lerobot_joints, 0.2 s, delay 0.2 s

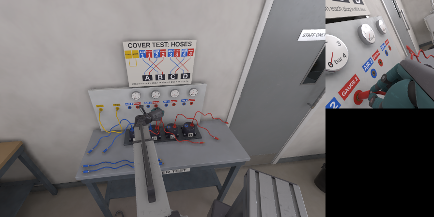R joints 52 82 107 104 45 -21, 413 -680 1064, 48 -79 -38, -84 -54 6, 6, tips 25 44 119, 28 58 122, 4 74 123, -13 74 119, -26 75 108. Torso joints 699. Base. Head -64 35. Camera -10 92 1696, 35 -74 -58, -90 -43 0
{"j1.pos": 51.9, "j2.pos": 82.1, "j3.pos": 107.3, "j4.pos": 104.0, "j5.pos": 45.2, "j6.pos": -21.0, "grip.pos": 7, "thumb_x.pos": 24.5, "thumb_y.pos": 44.5, "thumb_z.pos": 119.1, "index_x.pos": 27.5, "index_y.pos": 58.1, "index_z.pos": 122.0, "middle_x.pos": 4.1, "middle_y.pos": 73.7, "middle_z.pos": 123.1, "ring_x.pos": -12.5, "ring_y.pos": 74.2, "ring_z.pos": 119.3, "little_x.pos": -25.8, "little_y.pos": 74.6, "little_z.pos": 107.5, "t1.pos": 698.8, "forward.pos": 0.0, "left.pos": 0.0, "turn_left.pos": 0.0, "pan.pos": -64.3, "tilt.pos": 35.2}

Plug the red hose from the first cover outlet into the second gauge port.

{"j1.pos": 51.6, "j2.pos": 82.0, "j3.pos": 112.3, "j4.pos": 103.8, "j5.pos": 45.0, "j6.pos": -20.8, "grip.pos": 0, "thumb_x.pos": 16.6, "thumb_y.pos": 45.5, "thumb_z.pos": 121.1, "index_x.pos": 20.1, "index_y.pos": 38.6, "index_z.pos": 114.4, "middle_x.pos": 4.1, "middle_y.pos": 73.7, "middle_z.pos": 123.1, "ring_x.pos": -12.9, "ring_y.pos": 74.3, "ring_z.pos": 119.3, "little_x.pos": -27.6, "little_y.pos": 75.9, "little_z.pos": 107.5, "t1.pos": 698.9, "forward.pos": 0.0, "left.pos": -0.1, "turn_left.pos": 0.0, "pan.pos": -64.3, "tilt.pos": 35.2}
